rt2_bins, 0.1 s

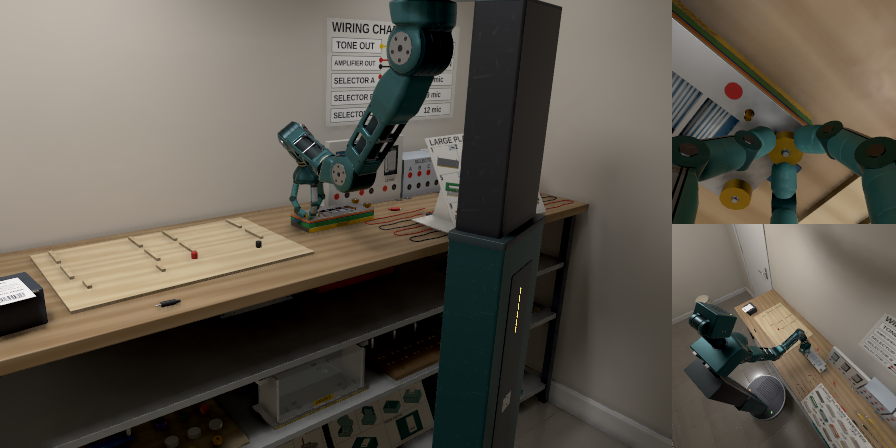R 513 -185 57, 1 0 -100, 7 100 0, 17, tips 0 -16 151, 15 8 152, -15 9 151. Base. Camera -476 1026 503, 57 -77 -29, -80 -60 2

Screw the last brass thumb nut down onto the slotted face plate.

0 128 129 128 128 128 101 212 128 128 128 128 128 128 128 128 128 128 128 128
